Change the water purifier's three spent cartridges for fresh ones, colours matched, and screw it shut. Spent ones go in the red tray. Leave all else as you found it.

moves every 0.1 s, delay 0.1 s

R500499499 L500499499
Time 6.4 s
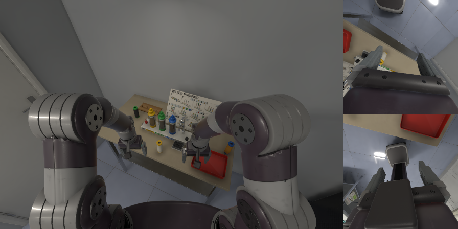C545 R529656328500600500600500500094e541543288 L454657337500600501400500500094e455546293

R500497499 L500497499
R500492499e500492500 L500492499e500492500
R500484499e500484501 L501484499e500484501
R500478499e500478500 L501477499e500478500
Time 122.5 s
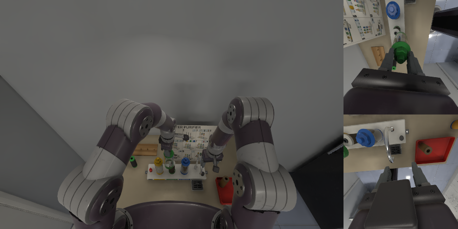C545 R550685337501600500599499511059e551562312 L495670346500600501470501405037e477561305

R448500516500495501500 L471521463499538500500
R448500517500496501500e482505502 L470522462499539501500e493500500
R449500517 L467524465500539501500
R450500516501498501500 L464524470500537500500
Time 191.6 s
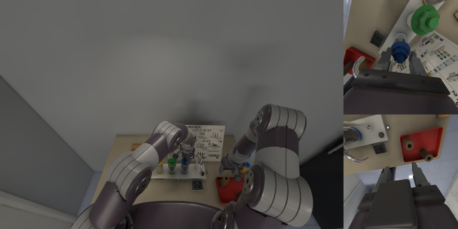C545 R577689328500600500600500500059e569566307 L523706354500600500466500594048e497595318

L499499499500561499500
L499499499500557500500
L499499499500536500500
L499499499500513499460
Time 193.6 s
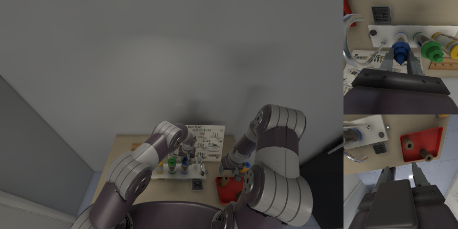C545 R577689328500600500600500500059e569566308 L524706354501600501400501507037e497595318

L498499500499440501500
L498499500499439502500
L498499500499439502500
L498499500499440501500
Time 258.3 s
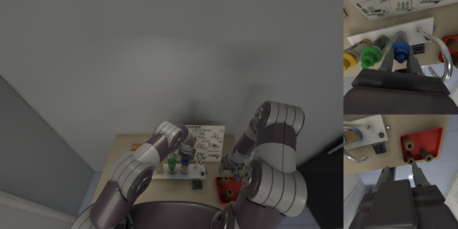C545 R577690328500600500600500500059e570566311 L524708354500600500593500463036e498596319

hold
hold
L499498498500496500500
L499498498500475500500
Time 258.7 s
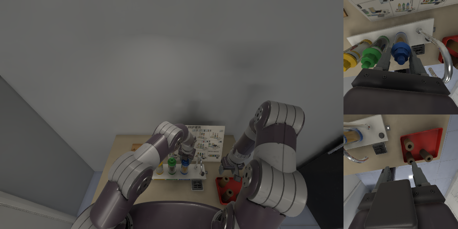C545 R577690328500600500600500500059e570565310 L523708354500600500593500463049e498596318

L499499499500453500500
L499499499500442501500
L499499499500440501500
L499499499500439501500
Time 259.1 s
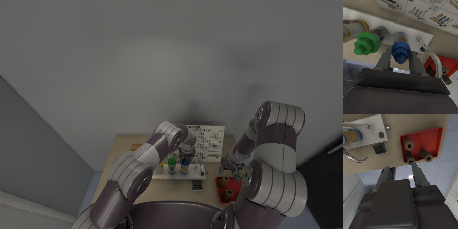C545 R577690328500600500600500500059e570565311 L523708354500600500598500519049e498596319

L499499499500440500500
L499499499501440500500
L498499499500440501500
L499499499500439501500
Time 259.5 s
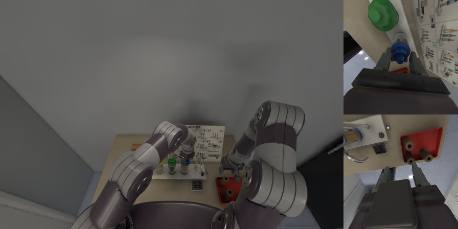C545 R577690328500600500600500500059e570565311 L523708354500600500547500588049e498596318

L499499499500440501500
L499499499500440500500
L499499499500440500500
L499499499500440500500
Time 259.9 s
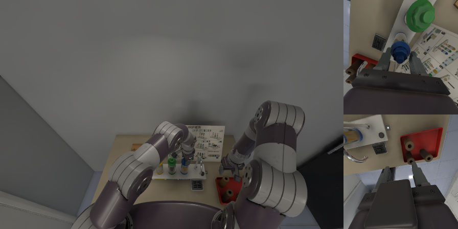C545 R577690328500600500600500500059e570565311 L523708354500600500460500592049e498596319

L499499498500440501500
L499499498500440501500
L499499499500440500500
L499499499500440500500
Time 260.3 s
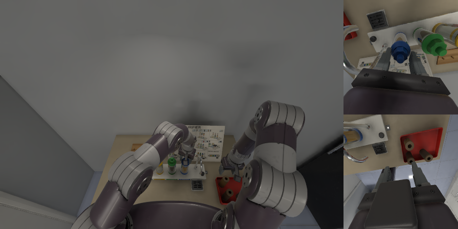C545 R577690328500600500600500500059e570565311 L524708354500600500404500527049e498596318

L499499499500440500500
L499499499500440501500
L498499499500440501500
L499499499501440500500
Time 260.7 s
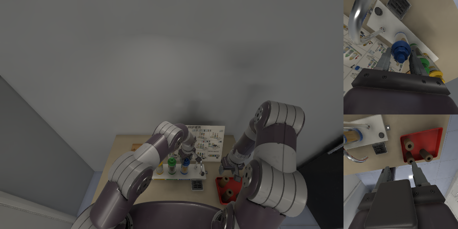C545 R577690328500600500600500500059e570565311 L523708354500600500419500442049e498596319

L499499499501444500500
L499499499500464500500
hold
hold
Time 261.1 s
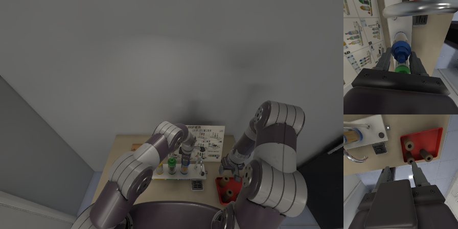C545 R577690328500600500600500500059e570565311 L523708354500600500480500402049e498596319

hold
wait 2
L499499498
hold
L499499498
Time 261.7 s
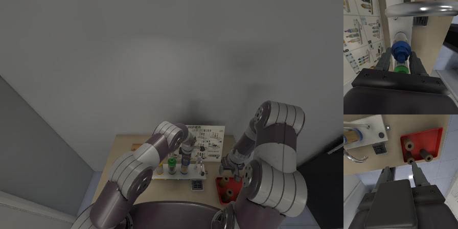C545 R577690328500600500600500500059e570565311 L523708354500600500481500402049e498596319

hold
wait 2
L499499499500500500460
L499499499500500500460
L499499499500500500460
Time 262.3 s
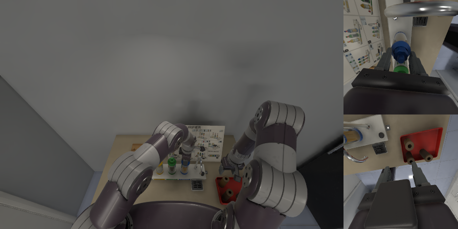C545 R577690328500600500600500500059e570565311 L523708354500600500481500402037e498596318

L499499499500500500490
L499499499500504500490
L499499499500524500490
L499499499500547500500
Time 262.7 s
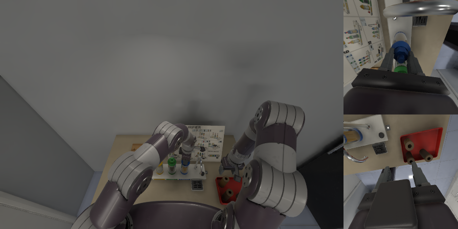C545 R577690328500600500600500500059e570565311 L524708354500600500474500403037e498596319

L499499499500557499500
L499499499500559499500
L499499499500560499500
L499499499500561499500
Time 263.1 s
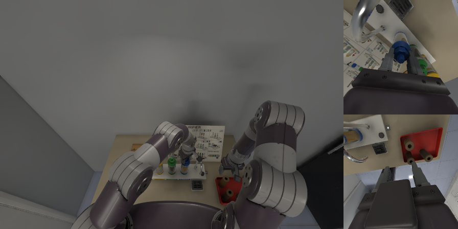C545 R577690328500600500600500500059e570565311 L523708354499600500411499454037e498596318

L499499499500560499500
L499499499499560499500
L499499499499560498500
L499499499499560498500
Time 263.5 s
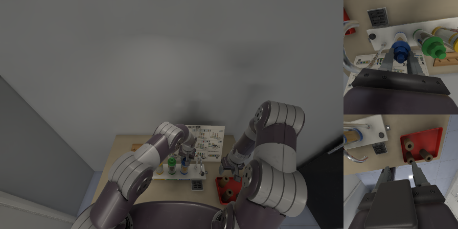C545 R577690328500600500600500500059e570565311 L523708354499600501408499540037e498596318

L499499499499561499500
L499499499499560499500
L498499499498560499500
L498499499498559499500
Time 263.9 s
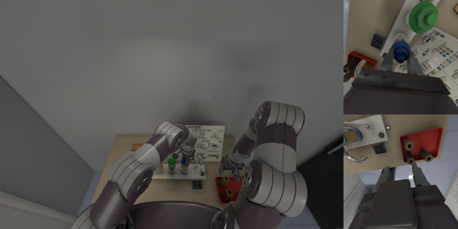C545 R577690328500600500600500500059e570565311 L524708354499600501475498597037e498596318

L498499499498559499500
L498499499498560499500
L498499499498561500500
L498499499498560500500
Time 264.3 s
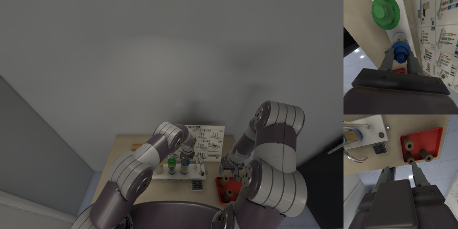C545 R577690328500600500600500500059e570565311 L524708354500600501559499581037e498596318

L498499499499559500500
L498499499499560500500
L499499499499561500500
L499499499500556500500
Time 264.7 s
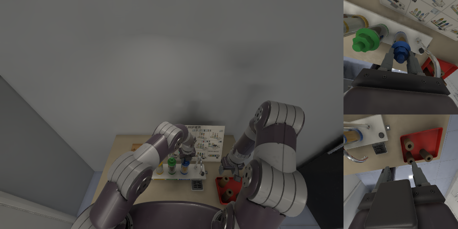C545 R577690328500600500600500500059e570565311 L523708354501600500600499506037e498596318

L499499500500536500490
L499499499500515500490
L498499498500505500490
hold
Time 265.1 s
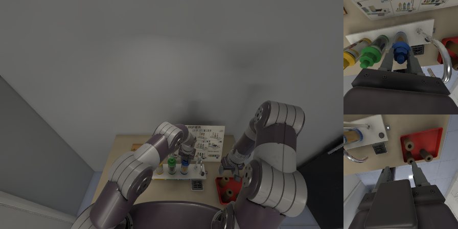C545 R577690328500600500600500500059e570565310 L524708354500600500594500466037e498597318

hold
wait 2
L498499498500503500520
hold
hold
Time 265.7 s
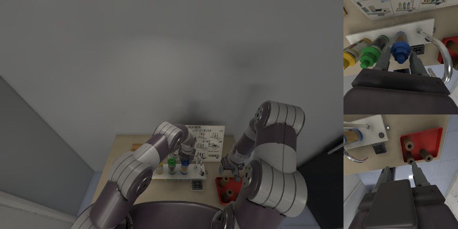C545 R577690328500600500600500500059e570565310 L523708354500600500594500465057e498597318

hold
L500495500
L500487499
L499477499
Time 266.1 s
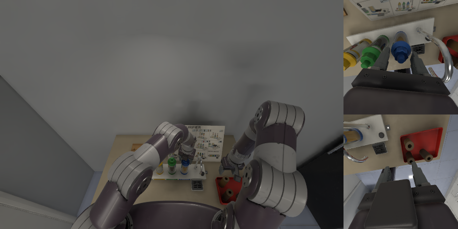C545 R577690328500600500600500500059e570565311 L524707354500600500593500464057e498596318

L499469499
L497465497
L494466493500499500500
L489472488500497500500
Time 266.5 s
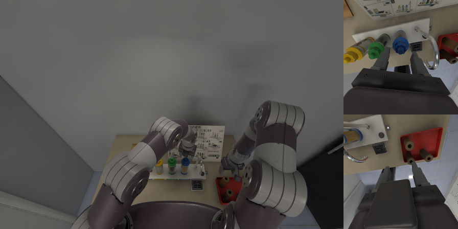C545 R577690328500600500600500500059e570565311 L523694353500600500593500464057e495583315

L484478483499496500500
L479481477499495500500
L474482471500494501500
L473483470500493501500
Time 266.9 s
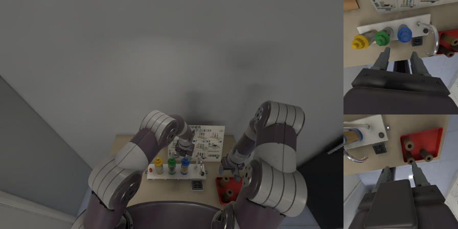C545 R577690328500600500600500500059e570565311 L517686347501600500595499468057e491575310

L475485472499494500500
L479488477499495500500
L485491483499496501500
L491495490
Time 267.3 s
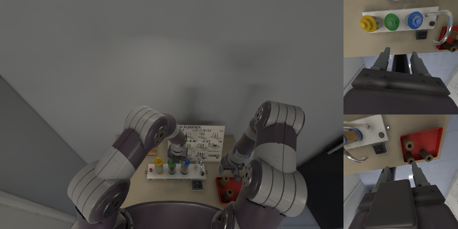C545 R577690328500600500600500500059e570565311 L508680336501600501597499477057e485565304

hold
L498499498
hold
hold
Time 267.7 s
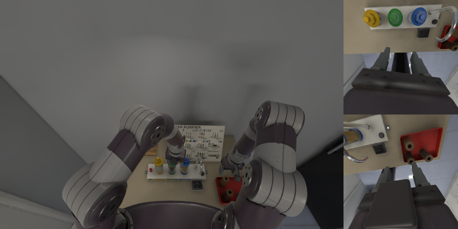C545 R577690328500600500600500500059e570566311 L506678334500600500598500479057e484563302

hold
hold
hold
hold
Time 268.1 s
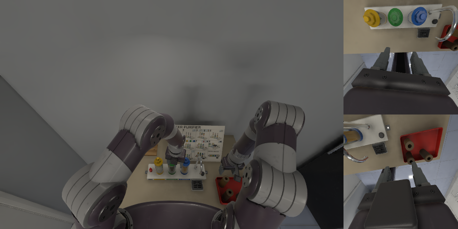C545 R577690328500600500600500500059e570565311 L506678334500600500598500478057e484563302

hold
hold
hold
hold
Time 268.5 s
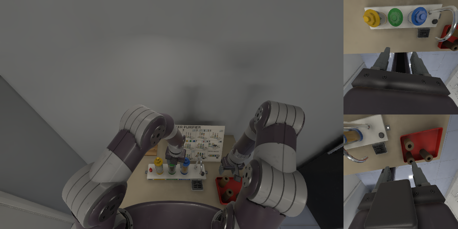C545 R577690328500600500600500500059e570566311 L506678334500600500598500479057e484563302

done
